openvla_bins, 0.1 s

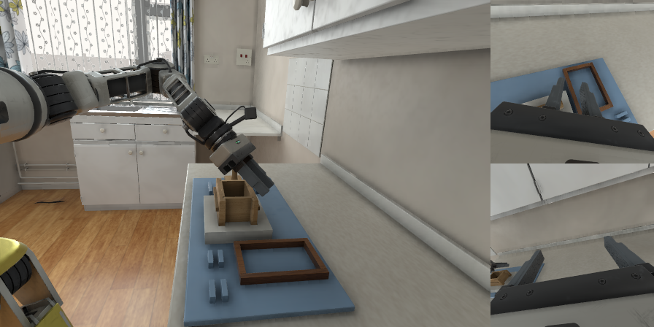R -146 12 -82, 96 3 29, 26 33 -91, 110. L 42 48 591, 68 73 -3, -34 28 -90, 29. Base. Camera 370, 5 -95 -31

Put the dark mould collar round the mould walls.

128 128 128 128 128 128 255 134 129 125 127 142 133 67 128 128 128
